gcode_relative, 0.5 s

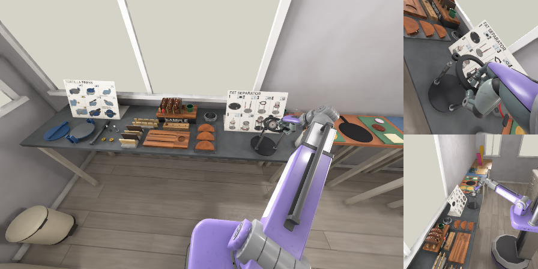R 619 -244 201, 0 -1 -100, 86 51 0, 0, tips 18 35 104, 20 60 104, 7 32 74, -8 29 70, -16 29 62. Base. Head 5 48. Camera 35 177 780, 67 6 -74, 9 -100 0

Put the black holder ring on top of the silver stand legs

G91 G1 X-0.1 Y-0.7 Z-17.3 A0.8 B-1.1 C3.3 S0.0
